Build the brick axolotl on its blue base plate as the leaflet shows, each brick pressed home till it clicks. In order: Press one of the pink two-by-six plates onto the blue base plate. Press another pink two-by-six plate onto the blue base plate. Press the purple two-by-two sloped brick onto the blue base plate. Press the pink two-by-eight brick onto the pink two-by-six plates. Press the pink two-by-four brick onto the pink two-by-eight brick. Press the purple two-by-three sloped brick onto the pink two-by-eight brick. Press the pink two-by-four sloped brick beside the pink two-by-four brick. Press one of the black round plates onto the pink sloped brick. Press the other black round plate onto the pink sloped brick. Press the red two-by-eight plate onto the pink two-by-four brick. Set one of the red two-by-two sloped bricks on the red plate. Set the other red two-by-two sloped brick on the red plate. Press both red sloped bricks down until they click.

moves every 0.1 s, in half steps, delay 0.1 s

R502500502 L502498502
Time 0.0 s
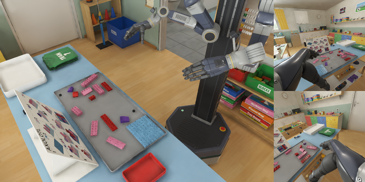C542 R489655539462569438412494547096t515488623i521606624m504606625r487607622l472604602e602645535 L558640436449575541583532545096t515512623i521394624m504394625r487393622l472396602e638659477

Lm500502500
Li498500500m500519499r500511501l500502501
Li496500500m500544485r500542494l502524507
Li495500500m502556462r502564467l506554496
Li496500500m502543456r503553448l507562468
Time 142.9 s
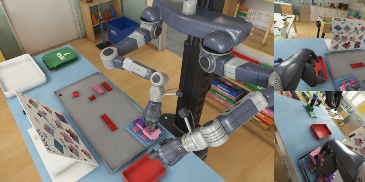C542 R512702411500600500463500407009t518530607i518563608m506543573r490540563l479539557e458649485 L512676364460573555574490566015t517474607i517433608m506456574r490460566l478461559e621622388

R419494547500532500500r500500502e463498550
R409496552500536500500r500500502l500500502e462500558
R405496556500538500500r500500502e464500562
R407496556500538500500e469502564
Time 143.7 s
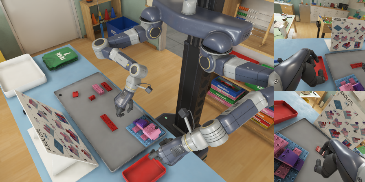C542 R472700433500600500420500440008t517530607i518563608m506543574r490540566l478539560e444649513 L512676364460573555574490566015t517474607i517433608m506456574r490460566l478461559e621622388

R407500554500536502500e488500560
R407500554500536502500e490500559
R405500554500538500500e494500557
R405500554500538500500e497500551
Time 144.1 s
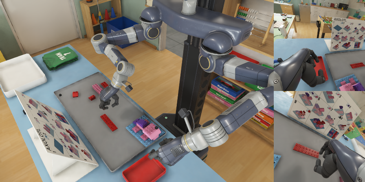C542 R451701444500600500407500465008t517530607i518563608m506543574r490540566l478539560e442649527 L512676364460573555574490566015t517474607i517433608m506456574r490460566l478461559e621622388

R407502556500538500500e499500546
R407502554500536502500e500500542
R407500554500536502500e502498534
R407502554500538500500e501498530
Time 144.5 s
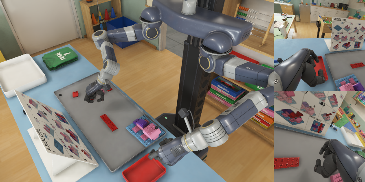C542 R433701455500600500401500489008t517530607i518563608m506543574r490540566l478539560e441649535 L512676364460573555574490566015t517474607i517433608m506456574r490460566l478461559e621622388

R407502554500538500500e502502522
R407502554500536502500e502500516
R407504554500536502500e501498510
R407504554500538500500e500498502
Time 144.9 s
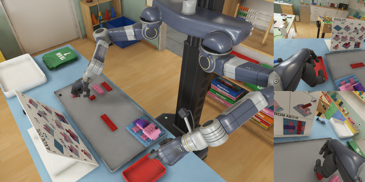C542 R412702466500600500402500518008t517530607i518563608m506543574r490540566l478539560e442649541 L512676364460573555574490566015t517474607i517433608m506456574r490460566l478461559e621622388

R407504554500538500500e499500494
R407506554500536502500e499500490
R411506552500534502500e496496478
R419508547500534502500e497496472
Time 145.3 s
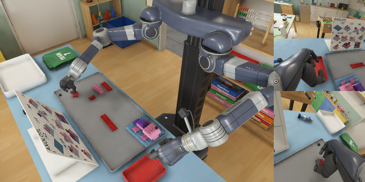C542 R391703478501600500411501545008t517530607i518563608m506543574r490540566l478539560e442649540 L512676364460573555574490567015t517474607i517433608m506456574r490460566l478461559e621622388

R432510539500528502500e497498468
R447510532500522502500
R466510520500514502500
R483510512500508502500
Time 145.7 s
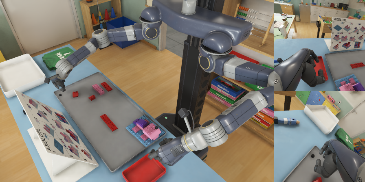C542 R375705487501600500423500563008t517530607i518563608m506543574r490540566l478539560e441648535 L512676364460573555574490567015t517474607i517433608m506456574r490460566l478461559e621622388

R495506507
hold
hold
hold
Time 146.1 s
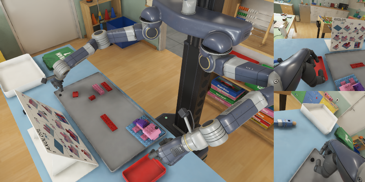C542 R373707488500600500425500566008t517530607i518563608m506543574r490540566l478539560e441649533 L512676364460573555574490566015t517474607i517433608m506456574r490460566l478461559e621622388

hold
R502498500
R502500498
hold
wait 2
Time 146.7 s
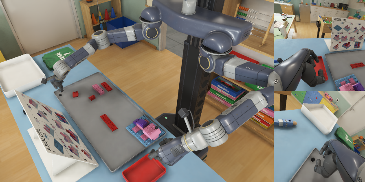C542 R373707488500600500425500566008t517530607i518563608m506543574r490540566l478539560e441649533 L512676364460573555574490566015t517474607i517433608m506456574r490460566l478461559e621622388

R500508502
R500520500
R500528500
R500530502
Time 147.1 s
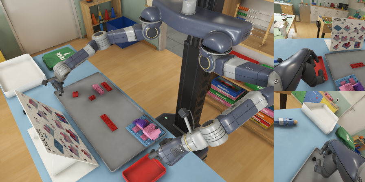C542 R373710487500600500425500566008t517530607i518563608m506543574r490540566l478539560e442650532 L512676364460573555574490566015t517474607i517433608m506456574r490460566l478461559e621622388

R502528502
R502520502
R502514502
R502510502
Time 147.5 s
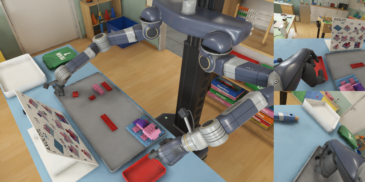C542 R373716488500600500425500566008t517530607i518563608m506543574r490540566l478539560e442653531 L512676364460573555574490566015t517474607i517433608m506456574r490460566l478461559e621622388

hold
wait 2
Rt500505500i501495500
hold
Ri501495500
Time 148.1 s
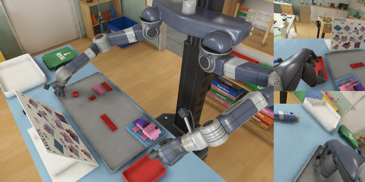C542 R373717488500600500425500566007t517531607i518563608m506543574r490540566l478539560e443654531 L512676364460573555574490566015t517474607i517433608m506456574r490460566l478461559e621622388

Rt500502500i500495500
Rt500501500i500495500
Rt500502500i500495500
Rt500502500i500499500
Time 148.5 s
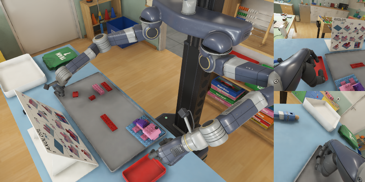C542 R373717488500600500425500566000t517535607i519556608m506543574r490540566l478539560e442654531 L512676364460573555574490566015t517474607i517433608m506456574r490460566l478461559e621622388

Rt500500499i500498499
Rt501502497i501496497m500500498r500501498l501500498
Rm500500497r500500497
Rt501504498i501495498m500500497l501500497
Rt500505498i501495498m500500497r500500497
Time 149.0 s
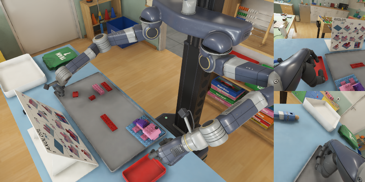C542 R373717488500600500425500566000t518535606i519555608m507543572r490540564l479539558e443654531 L512676364460573555574490566015t517474607i517433608m506456574r490460566l478461559e621622388

Rt500504499i501496499m500500497r500500497l500500497
Rm500500497r500500497
Ri500497498m500500497r500501497l500501498
R502496502m500500497
